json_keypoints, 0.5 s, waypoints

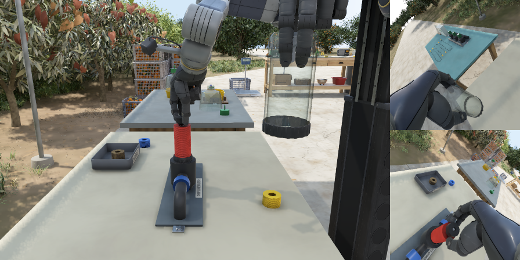R 515 6 195, 0 0 -100, -2 -100 0, 32, tips 13 22 124, 24 69 125, 5 69 126, -10 43 56, -22 42 51. L 481 380 356, 0 0 -100, -55 -84 0, 50, tips 15 -13 124, 24 -78 126, 6 -77 126, -10 -43 56, -22 -41 51. Base. Camera 718 706 369, -31 -91 -27, -95 32 -1
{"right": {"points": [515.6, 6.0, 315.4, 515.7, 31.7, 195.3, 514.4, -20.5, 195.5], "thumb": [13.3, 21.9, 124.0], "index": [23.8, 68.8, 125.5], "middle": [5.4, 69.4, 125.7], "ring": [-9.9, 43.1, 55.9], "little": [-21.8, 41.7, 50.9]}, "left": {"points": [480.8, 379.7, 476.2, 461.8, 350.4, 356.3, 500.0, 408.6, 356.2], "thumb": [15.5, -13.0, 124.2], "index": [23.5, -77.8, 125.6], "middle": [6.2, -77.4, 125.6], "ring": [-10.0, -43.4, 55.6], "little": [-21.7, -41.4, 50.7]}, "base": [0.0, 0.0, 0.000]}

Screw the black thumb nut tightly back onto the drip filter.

{"right": {"points": [515.2, 4.8, 315.6, 493.0, 23.1, 195.6, 537.4, -13.4, 195.6], "thumb": [15.0, 20.7, 124.0], "index": [23.9, 73.7, 125.5], "middle": [6.4, 73.1, 125.2], "ring": [-9.8, 41.1, 63.9], "little": [-20.9, 39.1, 57.6]}, "left": {"points": [480.6, 379.7, 476.9, 465.7, 356.6, 357.0, 495.6, 402.2, 356.9], "thumb": [20.5, -64.0, 105.1], "index": [20.9, -50.3, 118.5], "middle": [5.7, -51.6, 115.7], "ring": [-10.3, -42.8, 55.6], "little": [-21.3, -41.4, 50.7]}}
